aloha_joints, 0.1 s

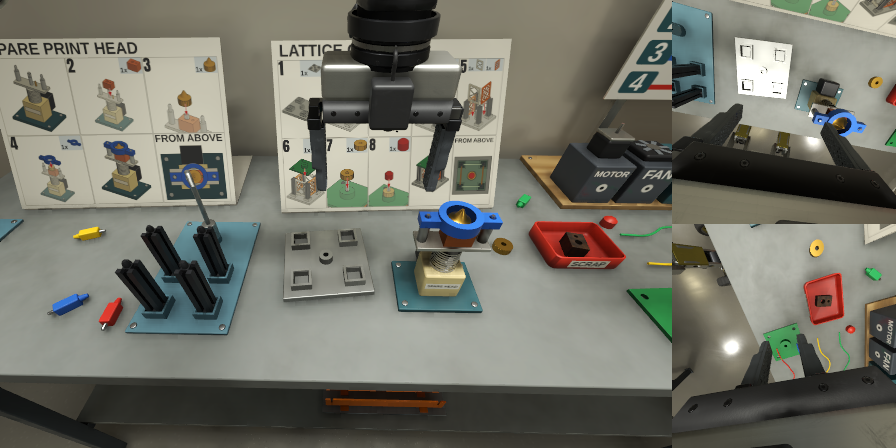R joints 137 68 -120 101 -71 100 118, 397 -364 196, 0 0 -100, 100 4 0, 36. L joints 118 14 -97 91 117 -89 81, 399 -2 196, 0 -1 -100, 10 -100 1, 110. Torso joints 367. Base. Head 7 43. Camera 122 10 384, 72 9 -69, 12 -99 0
[2.065, 0.241, -1.693, 1.595, 2.046, -1.558, 1.421, 1.00, 2.384, 1.187, -2.095, 1.769, -1.244, 1.751, 2.068, 0.32, 0.367, 0.000, 0.000, 0.000, 0.119, 0.759]

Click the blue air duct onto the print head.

[2.065, 0.339, -1.694, 1.671, 2.037, -1.574, 1.401, 1.00, 2.384, 1.187, -2.095, 1.769, -1.245, 1.751, 2.067, 0.32, 0.367, 0.000, 0.000, 0.000, 0.118, 0.759]
